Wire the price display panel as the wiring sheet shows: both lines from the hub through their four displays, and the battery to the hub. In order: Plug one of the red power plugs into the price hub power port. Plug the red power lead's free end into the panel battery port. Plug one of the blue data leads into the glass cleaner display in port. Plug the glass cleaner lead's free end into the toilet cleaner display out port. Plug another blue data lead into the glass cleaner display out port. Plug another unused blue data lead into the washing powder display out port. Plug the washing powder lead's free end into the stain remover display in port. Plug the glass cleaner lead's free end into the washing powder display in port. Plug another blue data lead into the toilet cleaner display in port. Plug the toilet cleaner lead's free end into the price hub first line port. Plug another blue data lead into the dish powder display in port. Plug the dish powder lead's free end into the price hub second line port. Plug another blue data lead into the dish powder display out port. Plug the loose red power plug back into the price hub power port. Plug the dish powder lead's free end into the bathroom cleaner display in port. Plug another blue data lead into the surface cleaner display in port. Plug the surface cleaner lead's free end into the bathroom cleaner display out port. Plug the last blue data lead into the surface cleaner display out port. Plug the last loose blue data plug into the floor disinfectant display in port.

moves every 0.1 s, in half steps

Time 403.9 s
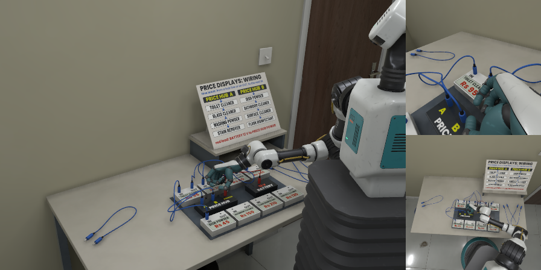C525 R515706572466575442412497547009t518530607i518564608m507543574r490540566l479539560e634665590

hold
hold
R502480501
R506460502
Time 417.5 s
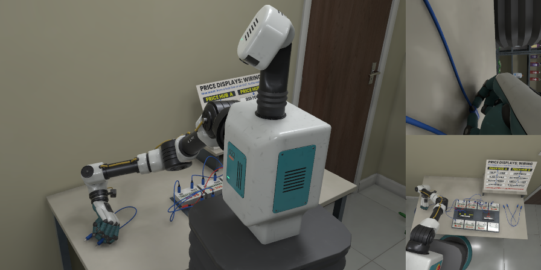C525 R417723511470577444588500452001t517534606i518558607m507543574r490540566l479539559e480652540

R501492498m500500497r500500497l501500497
R501484498t501510496i502490496m500500497r500500497
R501470498t500509496i501492496m500500497r500500497l501500498
R501458498t500505498i500495498m500500497r500500497l500500498
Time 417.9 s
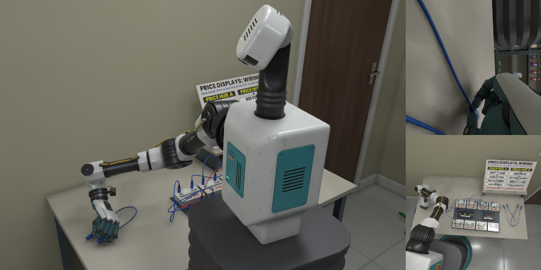C525 R416721511470577444588500452001t518535606i519558607m507543569r491540562l480539556e481651542

R501446498t500504498i500496498m500500497r500500497l500500498
R502444497i501496498m500500497l500500498
R502462497m500500497r500501497l500501498
R501482498m500501498l500501498
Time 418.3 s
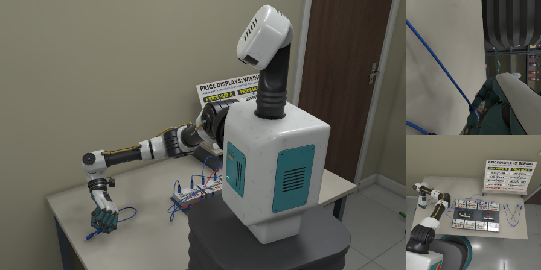C525 R417712511469577444588500452001t517535606i518558607m507543565r491540559l479540553e482644549

hold
Rt501505498i501495498m500501499r499501499l500501499
hold
R502488497
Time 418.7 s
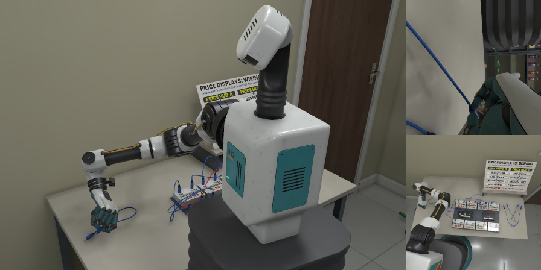C525 R416711511470577444588500452002t518535606i519558607m507544563r490541557l479541551e482644549

R502472497t500505498m500501499r500502499
R502454497500498500500
R506438492498498499500
R511430486498496496500
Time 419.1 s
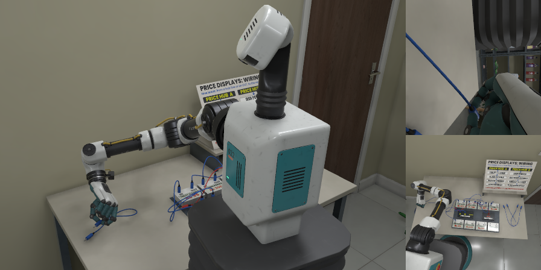C525 R417701510471577443588499453002t517535606i519558608m507545562r490543556l478541551e482638554

R518432481499496494500
R519444479501496493500t501506498i501494497
R519456482501496493500
R514472486t500505498i500495497
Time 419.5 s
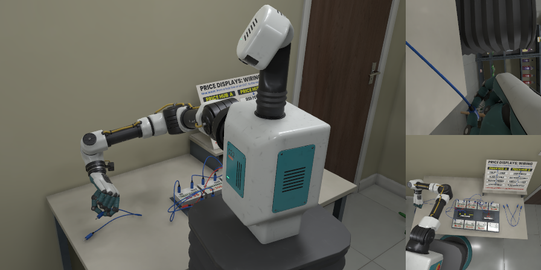C525 R421691507476578443590495456002t517535606i519558608m507545562r490543556l478541551e481627559

R506484492
R502494497t501505498
hold
hold
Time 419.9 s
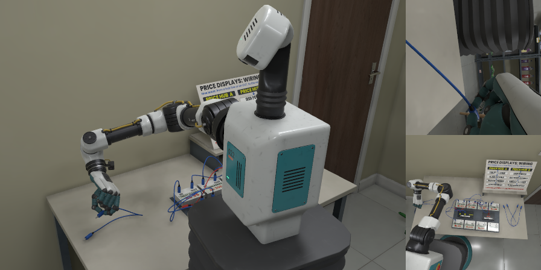C525 R421690506476578443590495456002t518535606i518558608m507545562r490543556l478541551e481625560

hold
B499500497
B496502488
B491504474
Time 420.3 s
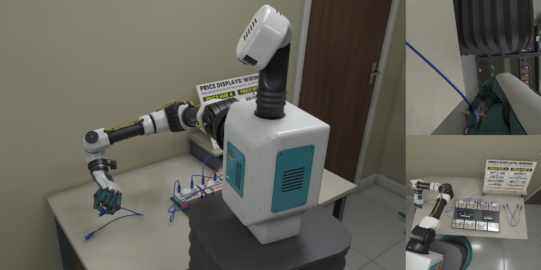C525 R422690508476578443589495455002t518535606i518558607m507545562r490543556l478541551e484625560

R507494498500500500500 B486505460
B482507447
B478509436
B476510430
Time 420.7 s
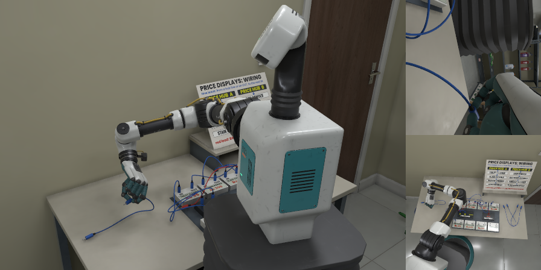C525 R444690527466578448580494440002t518535606i518558607m507545562r490543556l478541551e509624567

B475510427
R500498497 B475511425
B476511428
B478509435
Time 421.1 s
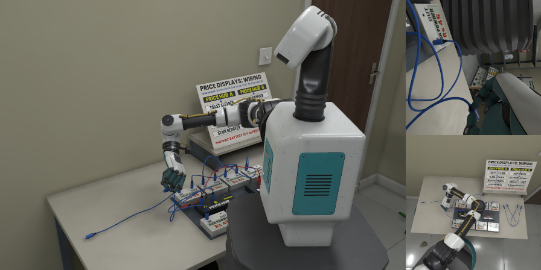C525 R475690544455578456565495424002t518535606i518558607m507545562r490543556l478541551e546625570

B481508443
B485506455
B490504469
B495502483
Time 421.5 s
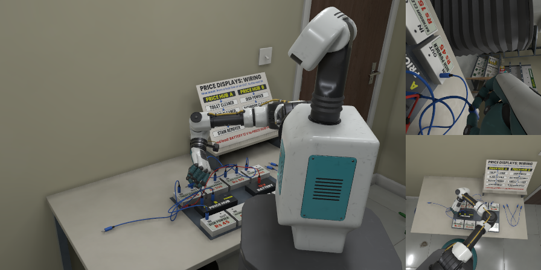C525 R493690551450578462555495417002t518535606i518558607m507545562r490543556l478541551e570625567

hold
hold
hold
Rt499505497
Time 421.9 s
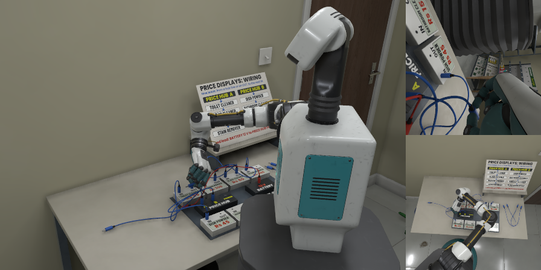C525 R493690551451578462555494417002t518535606i518558607m507545562r490543556l478541551e571625567

hold
hold
hold
hold
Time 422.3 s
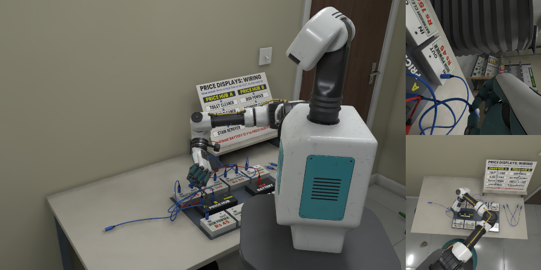C525 R493690551451578462555495417002t517535606i518558607m507545562r490543556l478541551e571625567

hold
R500502497502506494500
R497508498504512488500
R492514497506520482500
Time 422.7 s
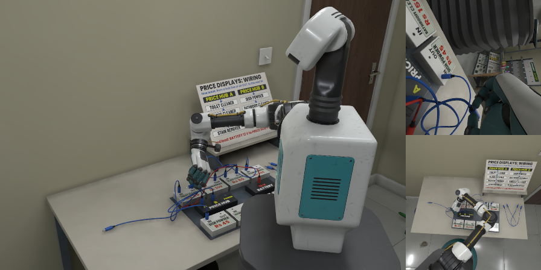C525 R493692551453582466550493414002t516535606i518558607m507545562r490543556l478541551e571626567

R487514494507526478500
R479510491507530478500
R470504489506532479500
R464498487505534481500
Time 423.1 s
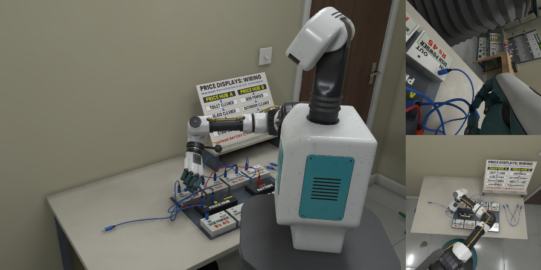C525 R488695550461590480529491405002t516535606i518558607m507545562r490543556l478541551e571631565

R461494485504534485500
R458490482503534487500
R456486481501534486500
R455482480500536487500
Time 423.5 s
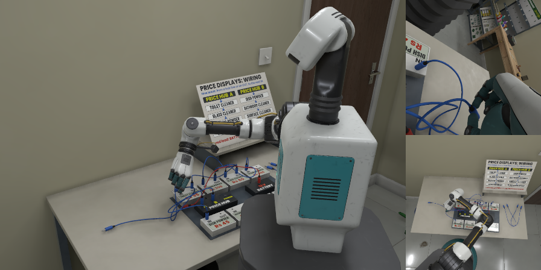C525 R479693548467594490503491401002t516535606i518558607m507545562r490543556l478541551e568637562

R456480478499538489500
R456478478497538490500t501504498
R455476480496536492500
R456474478495536493500
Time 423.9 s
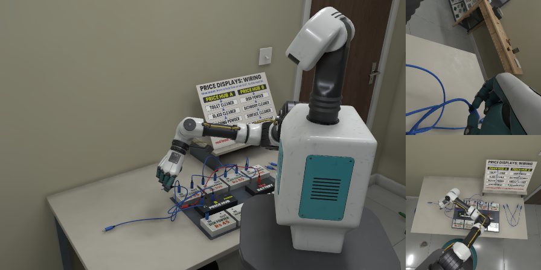C525 R470689544472596496476489403002t517535606i518558607m507545562r490543556l478541551e565642559

R456470478495538493500
R459470478495538493500
R459470478492536494500
R462468480491536495500
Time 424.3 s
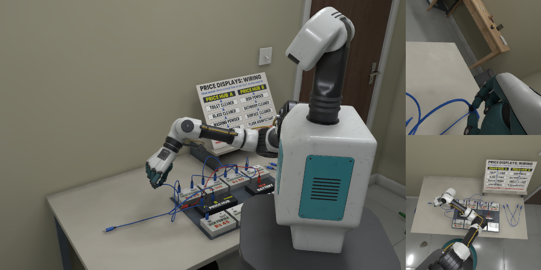C525 R462683540477597498451487414002t517535606i518558607m507545562r490543556l478541551e561647555

R464466482490538497500
R468468482490538497500
R468468482488536499500
R472470483490536500500
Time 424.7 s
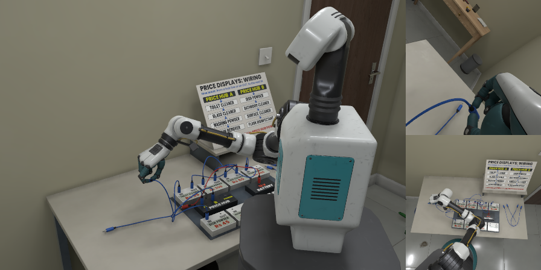C525 R456678537478597497432482429002t517535606i518558607m507545562r490543556l478541551e558651552

R476472486490536500500
R479472488488536499500
R479472488487536500500
R482474491486536502500
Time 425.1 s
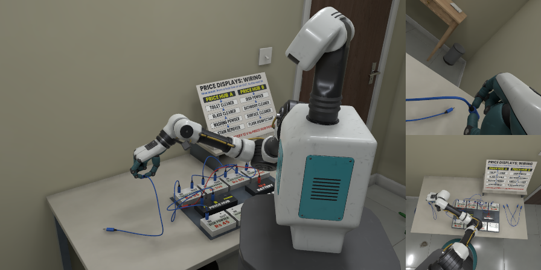C525 R451673535477597494416478450002t517535606i518558607m507545562r490543556l478541551e557655548

R486476492486536502500
R489476494486536502500
R491478495488534503500
R494482498488534503500
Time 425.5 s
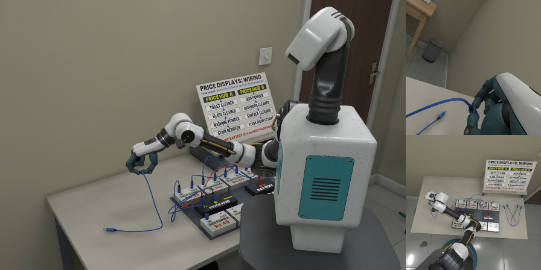C525 R448668534474596490407472476002t517535606i518558607m507545562r490543556l478541551e556659544

R498484499486536502500
R502486501485536503500
R503486502486534504500
R505490504486534504500
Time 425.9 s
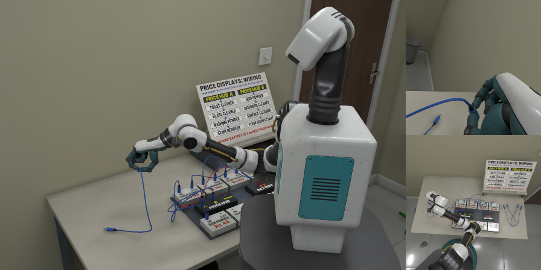C525 R448665535469594487405469503002t517535606i518558607m507545562r490543556l478541551e558662540

R508492503486534504500
R511494506486534504500t500505498i501494496
R514496508486534504500i501495497
R518498509485536506500
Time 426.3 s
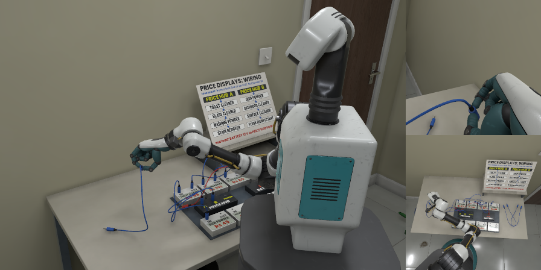C525 R450664537462591486411468533002t517535606i518558607m507545562r490543556l478541551e561665537

R521500509487536507500
R523502510487534507500
R526504513487534507500
R529506512488534509500
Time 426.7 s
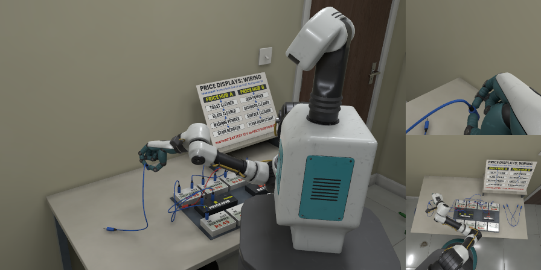C525 R455665540453587488425468558002t517535606i518558607m507545562r490543556l478541551e567668533

R533508513488536509500t501505498i501494497
R537510511488536509500t501506498i501493496
R540510511487534510500t501508497i502492495
R544512512489534511500t501509496i502491495
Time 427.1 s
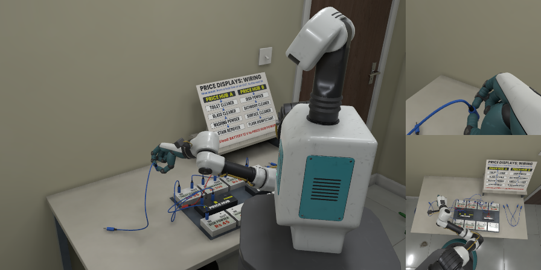C525 R463667543445583493444470577002t517535606i519558607m507545562r490543556l478541551e575670528

R547514514489534511500t501508497i502492496
R551518512489534511500t501506497i501493496
R555520511490534513500t501507497i501492495
R561522510492534514500t501509496i501491494
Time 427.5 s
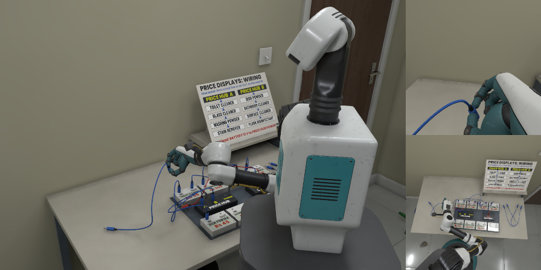C525 R474671547436577501468472590002t517535607i519558607m507545562r490543556l478541551e587669525

R565524508490534515500t501510495i501490494
R575530505489534517500t501511494i502489493
R581534500489532517500
R589540497488528516500
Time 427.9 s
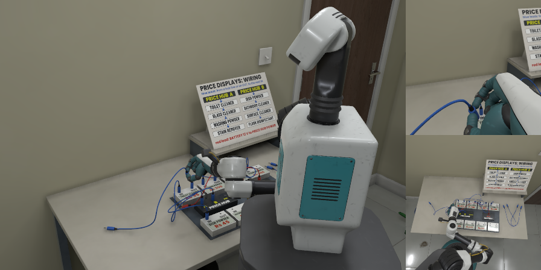C525 R488677548430570510490476597002t517535607i518558607m507545562r490543556l478541551e602665520

R592548493486526517500
R590556489485522516500t501508496i502492495l500501499
R585562486482518514500t501506497i502493496
R575564485480512510500t501504498i501495497
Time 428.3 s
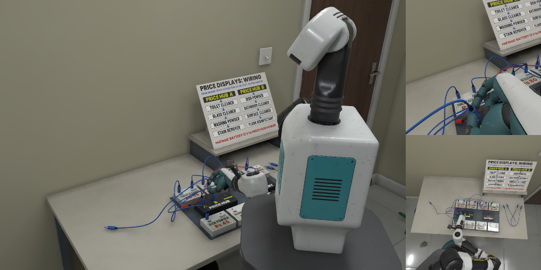C525 R507688547424564515508486599002t517535607i519558607m507545562r490543556l478542551e619655515

R564564487481508505500
R546558490486504502500
R529546492490502500500t500505498
R514526496494502501500
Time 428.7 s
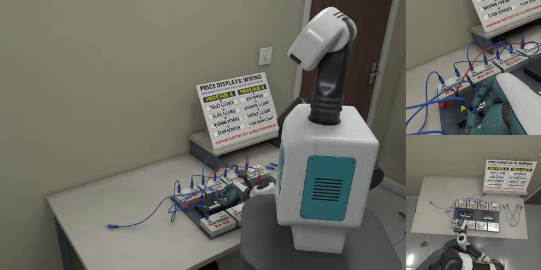C525 R518701545423563511513498599002t517534607i519558607m507545562r490543556l478542550e626649513

hold
hold
hold
R498498499
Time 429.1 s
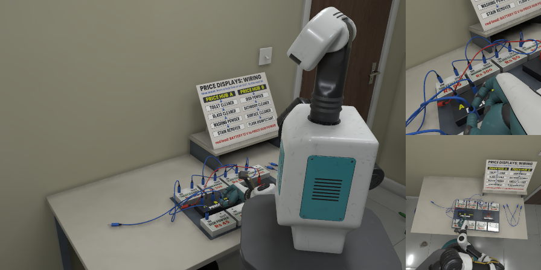C525 R518701545423563511513498599002t517535607i519558607m507545562r490543556l478542550e626649512

hold
hold
R498508499499500502500
R497518500496500505500
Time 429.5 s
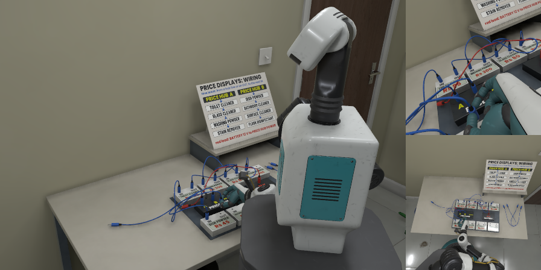C525 R518703545423562511513499599002t517535607i519558607m507545562r490543556l478542550e626649513

R497524500
R497522500
R498518499
R498514499
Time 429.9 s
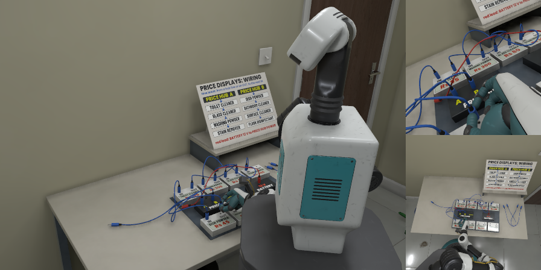C525 R518707545422561510513500599002t517535607i519558607m507545562r490543556l478542550e625650512

R497510498500500500500
R497508498
R498506499
R498506499
